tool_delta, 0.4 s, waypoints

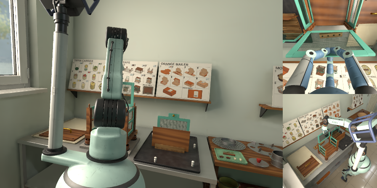R -165 97 1242, 4 99 17, -70 -9 70, 0, tips 0 -6 145, 5 3 145, -11 7 146. Base. Camera 533, 1 14 99, 100 -5 0

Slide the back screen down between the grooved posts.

R519488620500500500518t500518488i476487481m526485480 B500500500
